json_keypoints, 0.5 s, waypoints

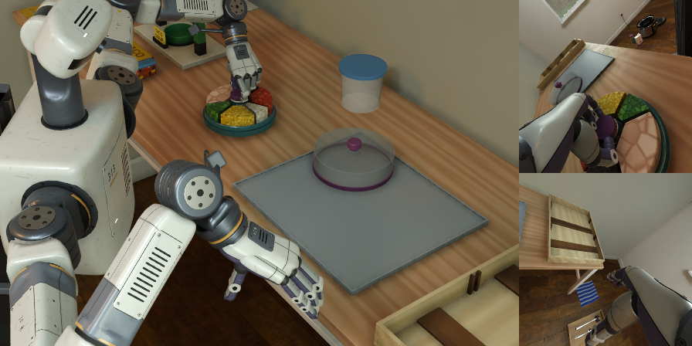R 437 -331 334, 0 0 -100, 100 0 0, 96, tips 15 -12 123, 21 106 124, 4 106 125, -13 107 122, -28 104 102. L 270 650 62, 1 -2 -100, -43 90 -3, 24, tips 16 -20 107, 17 -73 107, 6 -45 63, -10 -41 57, -22 -41 51. Base. Camera 507 -1153 1156, -8 80 -59, 100 10 -1
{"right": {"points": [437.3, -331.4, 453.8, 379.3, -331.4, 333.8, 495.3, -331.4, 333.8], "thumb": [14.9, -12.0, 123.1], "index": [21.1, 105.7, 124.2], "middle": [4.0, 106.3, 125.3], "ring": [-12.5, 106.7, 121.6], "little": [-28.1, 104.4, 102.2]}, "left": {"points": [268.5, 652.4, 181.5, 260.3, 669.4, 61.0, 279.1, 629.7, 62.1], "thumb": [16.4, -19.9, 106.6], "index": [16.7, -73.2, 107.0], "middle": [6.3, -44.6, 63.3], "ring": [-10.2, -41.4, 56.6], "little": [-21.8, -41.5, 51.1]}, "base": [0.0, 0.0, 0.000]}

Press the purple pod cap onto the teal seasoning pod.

{"right": {"points": [437.3, -331.5, 453.7, 379.3, -331.5, 333.7, 495.3, -331.5, 333.7]}, "left": {"points": [269.0, 652.0, 173.0, 264.1, 662.1, 52.6, 276.4, 636.3, 53.4], "thumb": [16.6, -25.8, 105.4], "index": [17.6, -67.6, 105.3], "middle": [6.3, -44.8, 63.0], "ring": [-10.2, -43.4, 55.6], "little": [-21.4, -41.6, 50.6]}}
